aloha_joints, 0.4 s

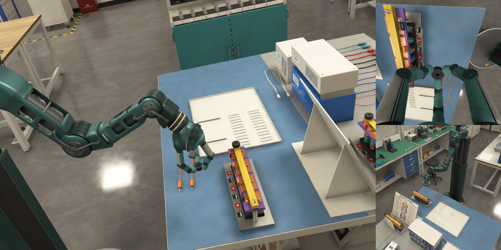R joints 2 27 90 -11 -74 -162, 603 -37 177, 9 2 -100, -93 35 -8, 22, tips 0 -21 152, 15 9 151, -17 10 152. Torso joints 784. Base. Camera 707 -830 880, -11 82 -57, 98 1 -18
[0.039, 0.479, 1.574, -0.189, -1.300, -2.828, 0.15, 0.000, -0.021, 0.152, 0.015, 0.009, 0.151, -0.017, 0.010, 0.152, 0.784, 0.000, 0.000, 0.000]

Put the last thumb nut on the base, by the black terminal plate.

[0.033, 0.480, 1.572, -0.194, -1.300, -2.824, 0.05, 0.000, -0.013, 0.148, 0.008, 0.004, 0.148, -0.007, 0.004, 0.148, 0.784, -0.003, 0.000, -0.048]
